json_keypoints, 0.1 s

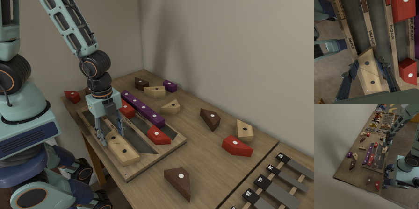R 241 -201 57, 0 -2 -100, 100 0 0, 59. Base. Camera 75 -695 537, 50 65 -57, 78 -62 -3
{"arm": {"points": [241.2, -199.3, 176.9, 201.2, -201.4, 57.0, 280.3, -201.0, 56.7]}, "base": [0.0, 0.0, 0.000]}

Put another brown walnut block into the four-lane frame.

{"arm": {"points": [241.6, -202.0, 192.3, 201.7, -204.1, 72.5, 280.7, -203.7, 72.2]}, "base": [-0.2, 0.1, 0.000]}
